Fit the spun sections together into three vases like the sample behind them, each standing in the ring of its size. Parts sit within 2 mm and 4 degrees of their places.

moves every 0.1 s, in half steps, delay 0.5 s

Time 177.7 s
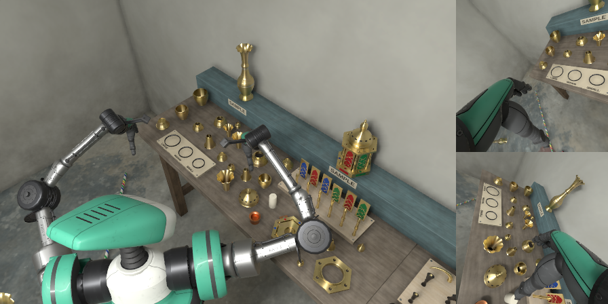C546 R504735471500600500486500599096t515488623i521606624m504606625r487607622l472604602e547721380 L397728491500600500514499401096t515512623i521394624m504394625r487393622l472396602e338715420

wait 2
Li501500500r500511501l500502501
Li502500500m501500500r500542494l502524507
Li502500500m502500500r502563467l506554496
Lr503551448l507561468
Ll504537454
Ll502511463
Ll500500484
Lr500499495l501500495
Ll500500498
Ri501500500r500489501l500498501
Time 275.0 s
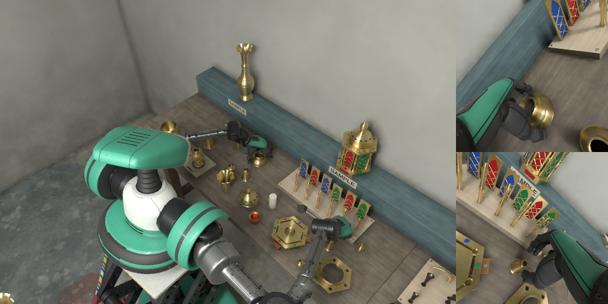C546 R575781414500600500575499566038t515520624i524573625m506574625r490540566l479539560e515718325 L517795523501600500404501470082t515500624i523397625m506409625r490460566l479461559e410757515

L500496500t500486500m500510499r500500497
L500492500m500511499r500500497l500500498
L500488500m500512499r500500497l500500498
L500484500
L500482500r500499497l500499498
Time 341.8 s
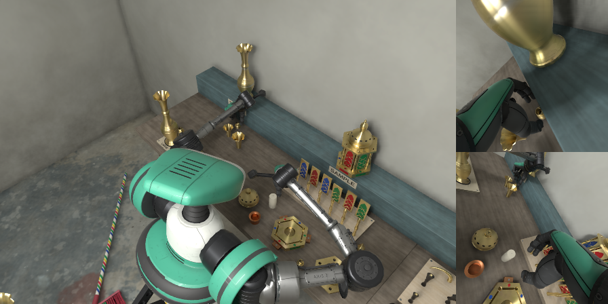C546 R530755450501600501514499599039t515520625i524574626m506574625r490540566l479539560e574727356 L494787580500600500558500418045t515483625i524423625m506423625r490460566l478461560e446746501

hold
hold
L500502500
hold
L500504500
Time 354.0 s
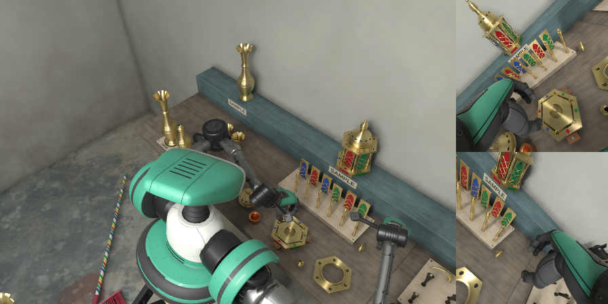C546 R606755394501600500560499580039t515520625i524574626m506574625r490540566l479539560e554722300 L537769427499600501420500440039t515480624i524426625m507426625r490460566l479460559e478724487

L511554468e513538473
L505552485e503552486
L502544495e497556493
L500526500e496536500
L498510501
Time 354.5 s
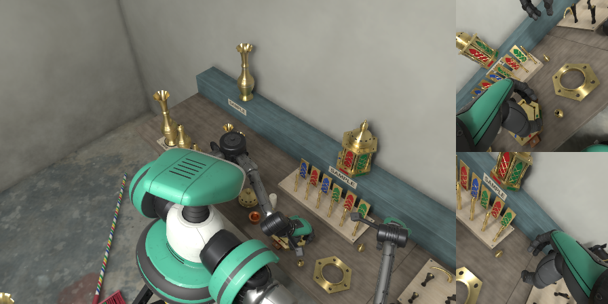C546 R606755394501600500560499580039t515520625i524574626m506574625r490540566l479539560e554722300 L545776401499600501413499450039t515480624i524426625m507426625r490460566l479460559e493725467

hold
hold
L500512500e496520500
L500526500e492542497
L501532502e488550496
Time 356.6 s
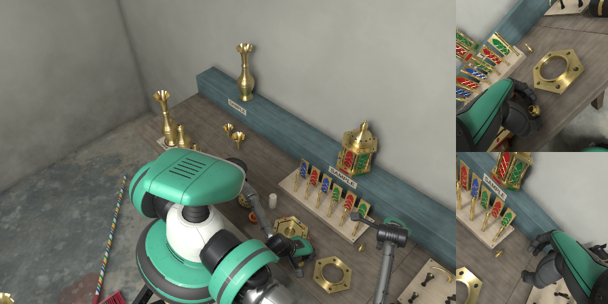C546 R606755394501600501560499580039t515520625i524574626m506574625r490540566l479539560e554722300 L546796398500600500413500451039t515480624i523426625m507426625r490460566l479460559e489750463

Lt500496500i500506500m500505500
Lm500505500
Li500506500m500505500
Lt500497500i500506499m500505500
Lt500496500i500507499m500505500
Li500506500m500505500
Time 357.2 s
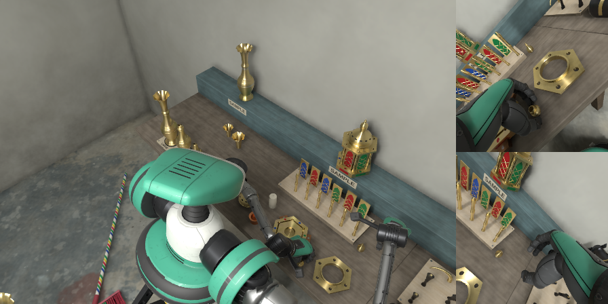C546 R606755394501600501560499580039t515520625i524574626m506574625r490540566l479539560e554722300 L546796398500600500413500451032t515477624i523429626m507431625r490460566l479460559e489750463

Lt500501500i500504500m499500500
Lt500498500i500500499m500501500
Lt501493499i499501499m500503499r500500499
Lt501489498i499503499m500505498r500500497l500500497
Lt501488497i499504499m500506498
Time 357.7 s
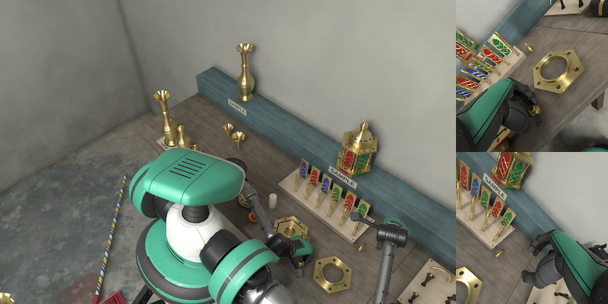C546 R606755394501600501560499580039t515520625i524574626m506574625r490540566l479539560e554722300 L546796398500600500413500451021t515473624i524437625m507438625r490460566l479460559e489750464

Lt501488497i499506499m499507498r500500497l501500497
L501500502500498500500t501488497r500500497l501499498
L501496502l501499498
L500494500t500488497r500500497l500500498
L499490498l500500498
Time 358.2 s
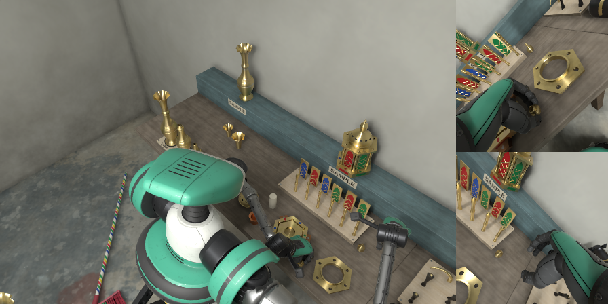C546 R606755394501600501560499580039t515520625i524574626m506574625r490540566l479539560e554722300 L546796398499600500413500451018t515472624i523439625m506439625r490460565l479460558e489750463

L499488498r500499497l500500498
L500484500
L500482500r500499498l500499498
L500478500
L500476500
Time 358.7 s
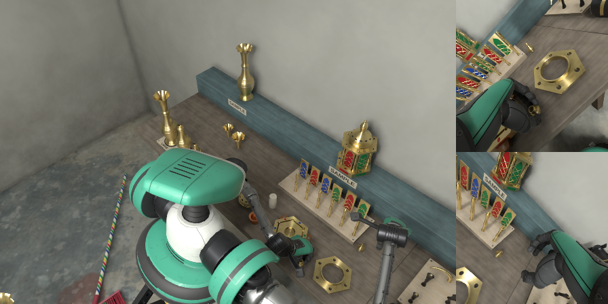C546 R606755394501600501560499580039t515520625i524574626m506574625r490540566l479539560e554722300 L546795398499600500413499450017t515472624i523439626m506440626r490460561l479460554e489750463

L500478500t500488497r500499499
L500482500
L500488500
Lt499488497r499499499
hold
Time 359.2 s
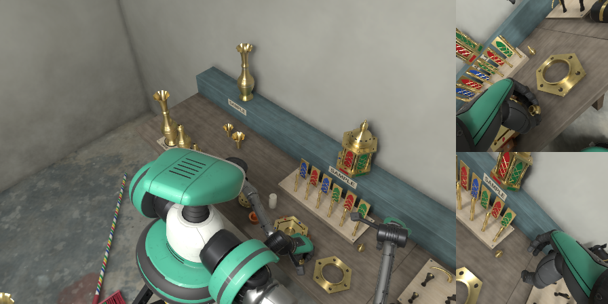C546 R606755394501600501560499580039t515520625i524574626m506574625r490540566l479539560e554722300 L546791398499600500413499450017t515472624i523440626m506440626r490459557l478459551e490748463

hold
L496486506
L494472517500502500500e500472522
L487470544e488458547
L480478570501502502500e468468568
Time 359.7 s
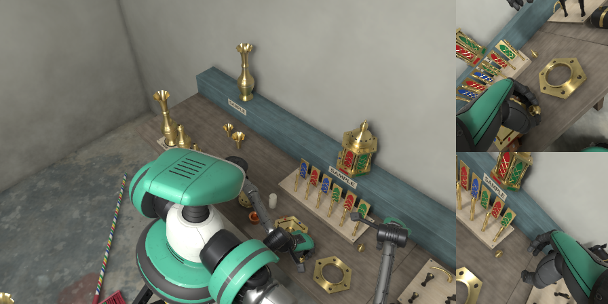C546 R606755394501600501560499580039t515520625i524574626m506574625r490540566l479539560e554722300 L547787398499600500413500450017t515472624i523440625m506440626r490458556l478459551e491747463

L472480590499504503500e448482578
L470480600e435488583
L469480604501504502500e426488580
L470482601e419488574
L470480601501504502500e414486565
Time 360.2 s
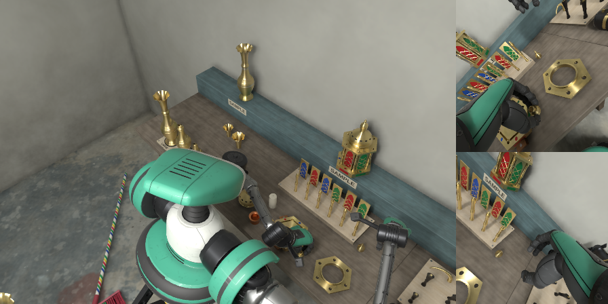C546 R606755394501600501560499580039t515520625i524574626m506574625r490540566l479539560e554722300 L545783402500600500413500451017t514472624i523440625m506440626r490458556l478459551e490743468

L469482602501504502500e407486559
L469482602501504502500e404484552
L469482602501504502500e403494542
L466480601e401498532
L461480599501504502500e399492526
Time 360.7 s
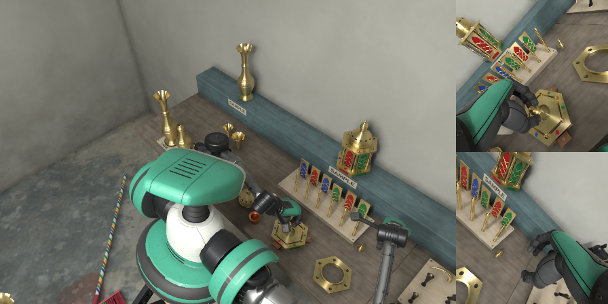C546 R606755394501600501560499580039t515520625i524574626m506574625r490540566l479539560e554722300 L538778428498600500411498454017t514472624i523440625m506440626r490458556l478459551e473739489

L453478595e394482519
L445480590501504502500e391480512
L439478586e392478503
L433480582501504502500e388478494
L429478577500504500500e387474484
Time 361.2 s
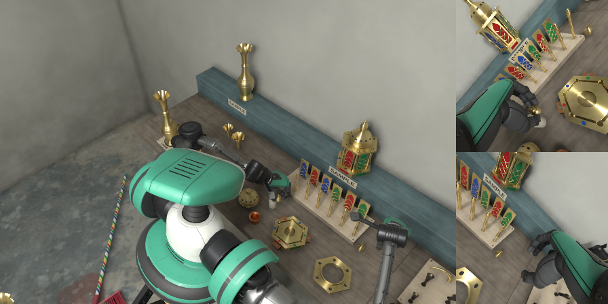C546 R606755394500600501560499580039t515520625i524574626m506574625r490540566l479539560e554722300 L531773455497600500410497457017t514472624i523440625m506440626r490458556l478459551e448736503

L422478571500504500500
L415480563501504502500
L411478558501504502500
L409480552501504502500
L405480549501504502500
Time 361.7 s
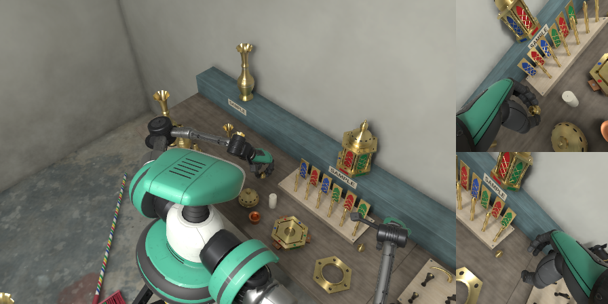C546 R606755394500600501560499580039t515520625i524574626m506574625r490540566l479539560e554722300 L516768479496600500408497460017t514472624i523440625m506440626r490458556l478459551e419731506

L404480546501504502500
L403482544499504503500
L404480546
L403480548501504502500e443488425
L402480546501504502500t501488497m500506497r500499500e454496430
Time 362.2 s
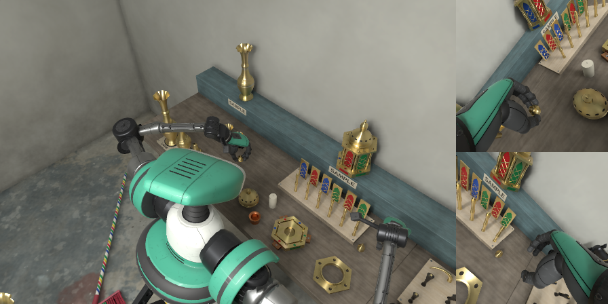C546 R606755394501600501560499580039t515520625i524574626m506574625r490540566l479539560e554722300 L495762496497600501407497464017t514472624i523440625m506440626r490458556l478459551e389723496

L405482543501504502500e463498437
L416490539501504502500e475500452
L433498532
L457514521499502503500
L478526510
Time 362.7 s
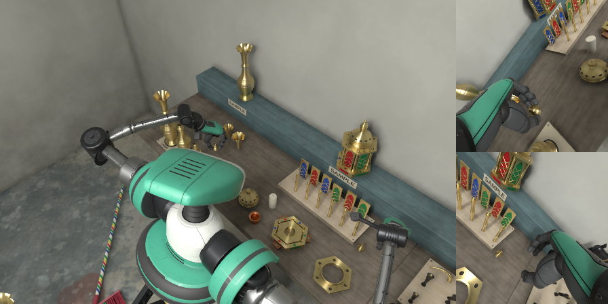C546 R606755394501600501560499580039t515520625i524574626m506574625r490540566l479539560e554722300 L469757509496600501406497467017t514472624i523440625m506440626r490458556l478459551e369716476

L493520505
L498508501
hold
hold
L500502500
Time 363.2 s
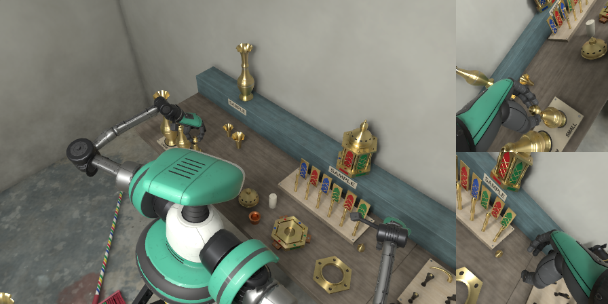C546 R606755394501600501560499580039t515520625i524574626m506574625r490540566l479539560e554722300 L450755518496600501405496470017t514472624i523440625m506440625r490457556l478459551e362716464

L500506500
L500510500499500498500
L500512500
L500512500
L500510500
L500508500
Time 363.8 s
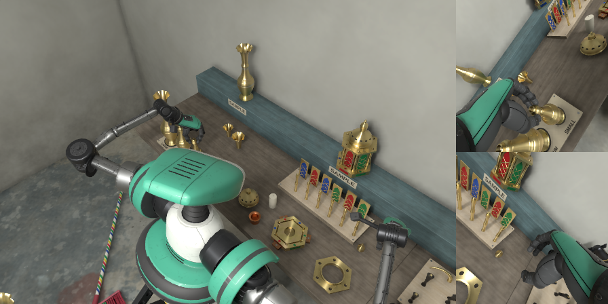C546 R606755394501600501560499580039t515520625i524574626m506574625r490540566l479539560e554722300 L449758519495600501405496470017t514472624i523440625m506440625r490457556l478459551e361716463

hold
L500502500
hold
hold
L500498500t501493499i500503499m500504499
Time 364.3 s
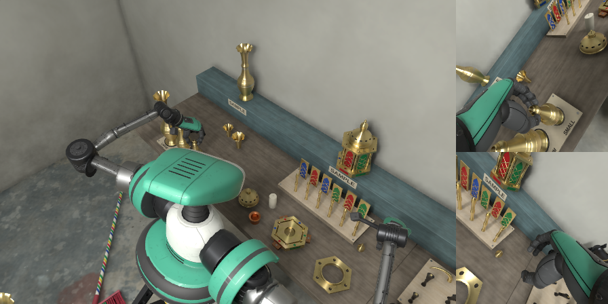C546 R606755394501600501560499580039t515520625i524574626m506574625r490540566l479539560e554722300 L449761519496600501405496470017t514472624i523440625m506440625r490457556l478459551e361716463

Lt500499500i500501500m500501500
Lt500501500i500499500m500499500
L499496498t500501500i500498500m500498500
L499482498t500501500i500497500m500498500
L500466500t500499500i500501500m500501500
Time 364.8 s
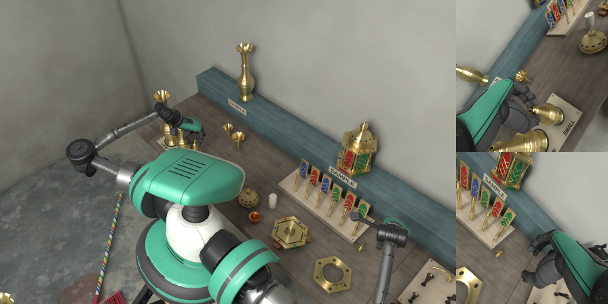C546 R606755394501600501560499580039t515520625i524574626m506574625r490540566l479539560e554722300 L449762519496600501405496470017t514472624i523440625m506440625r490457556l478459551e361716463

L501450502t500503500i500495500m500495500r500501501l500501501
L505446502t500508500i500489500m500489500r500500503l501502503
L518462512t501514500i500484500m500484500r500502506l501502505
L533486524499498498500t501516500i500482500m500482500r500501503
L554508539499496498500t501518499i500483499m500482499r500503504
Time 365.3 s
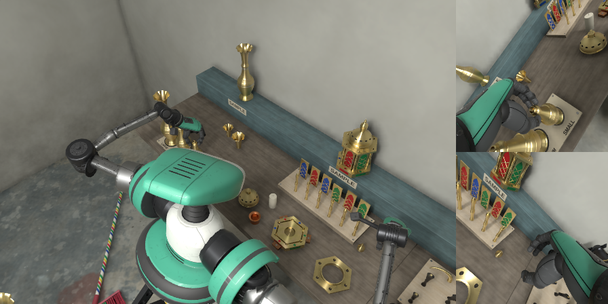C546 R606755394501600501560499580039t515520625i524574626m506574625r490540566l479539560e554722300 L449761519496600501405496470021t514474625i523438626m506438626r490457556l478459551e361716463

L569520551501494497500i500486499m500486499r500501505l500500502
L577524556500492496500t500506500i500492500
L580524557502492495500r500500502l500500502
L581524559503492497500r500500501
L580526557503492497500l501500502
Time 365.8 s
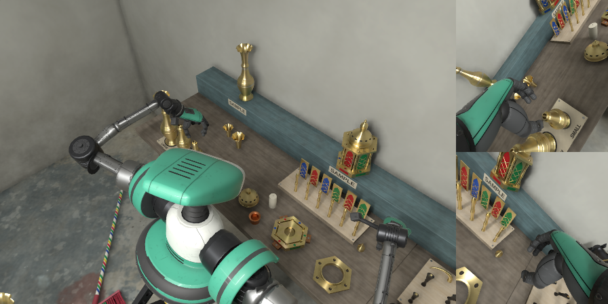C546 R606755394501600501561499580039t515520625i524574626m506574625r490540566l479539560e554722300 L453751521497600501405497469049t515486625i523422626m506422626r490459561l479461556e364716469

L580532553502492495500
L577542545502488493500
L570554531503484492500
L558562518503482492500
L537556507503488492500
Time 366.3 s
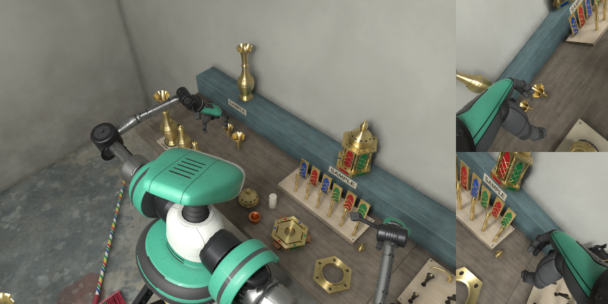C546 R606755394501600501560499580039t515520625i524574626m506574625r490540566l479539560e554722300 L473757535499600500407499463075t515498625i524408626m506408625r490460566l478461558e378719487

L516544502
L503524501
L500508500
hold
hold
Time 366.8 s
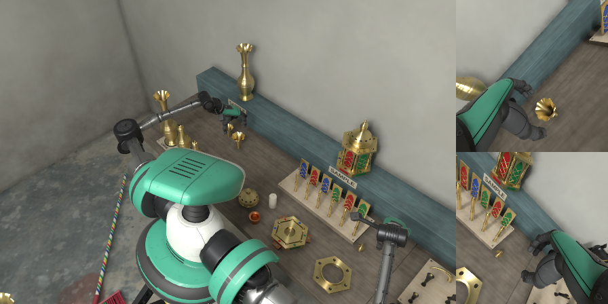C546 R606755394501600501560499580039t515520625i524574626m506574625r490540566l479539560e554722300 L493770545504600501412504452074t515498625i524408626m506408625r490460566l479461560e394727498

L500512500
L500524500
L500536500
L500542500t500499500i500502500m500503500
L500538500t500497500i500504500m500505500
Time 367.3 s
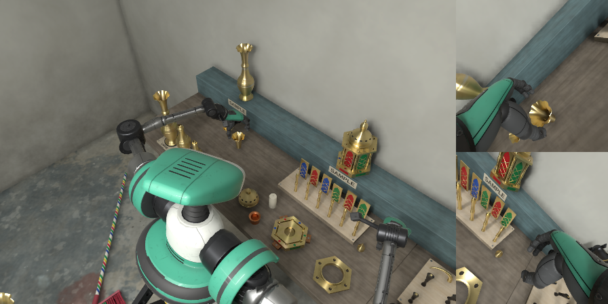C546 R606755394501600501560499580039t515520625i524574626m506574625r490540566l479539560e554722300 L495775545506600502413506451074t515498625i524408626m506408625r490460566l479461560e394727498

L500528500i500504500
L499514498t500497500i500504500m501505500
Lt500497500i500504500m501505500
Lt500497500i500504500m500505500
Lt500497500i500504500m500505500
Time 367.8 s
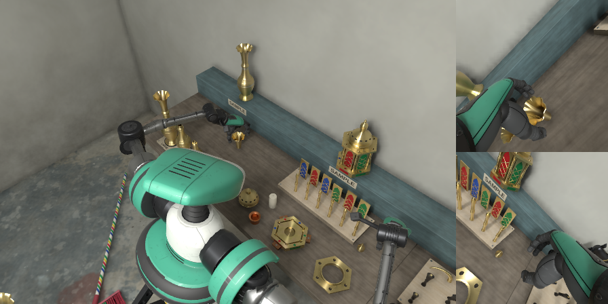C546 R606755394501600501560499580039t515520625i524574626m506574625r490540566l479539560e554722300 L495784546505600502413506451071t515497625i523410626m506411625r490460566l479461560e394729498

Lt500497500i500505500m500505500
Lt500497500i500505500m500505500
Lt500497500i500505500m500505500
Lt500496500i500505500m500505500
Lt500496500i500505500m500505500
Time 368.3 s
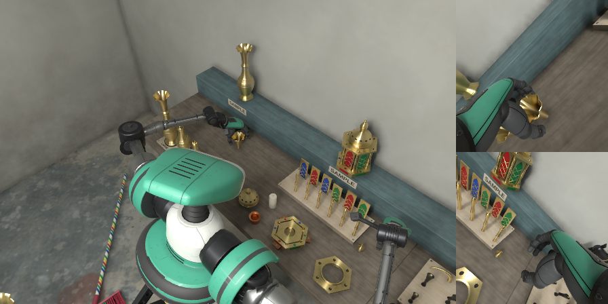C546 R606755394501600501560499580039t515520625i524574626m506574625r490540566l479539560e554722300 L495785545506600503413506451061t515493625i523416626m506418625r490460566l479461560e394729498

Lt500496500i500505500m500505500
Lt500495500i500505500m500505500
Lt500495500i500505500m500505500
Lt500495500i500506500m500505500
Lt500500499i500501500m500505500
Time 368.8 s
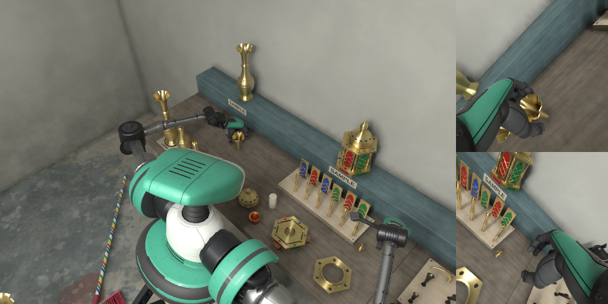C546 R606755394501600501560499580039t515520625i524574626m506574625r490540566l479539560e554722300 L495785545506600503413506451049t515488625i523423626m506425625r490460566l479461560e394729498

Li500499500m500502500
Lt500493499i500503499m500501499
Lt501487499i500507499m500502499r500500497l500500498
Lt501489499i500506499
Lm500504498r500500497l501500497
